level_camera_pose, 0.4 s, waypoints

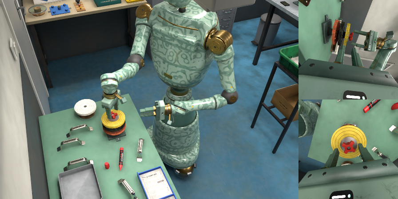R -189 1064 1019, 0 100 0, -41 0 -91, 60. L -38 1100 1048, -98 1 -18, -1 -100 0, 21. Base. Camera 1220, 0 69 72, 100 0 0
R453766505500600500459500409060 L490775512402501482499400500021 B500500500

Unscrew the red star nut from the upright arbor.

R452771505500600499458499409060 L488777511402501482499400500021
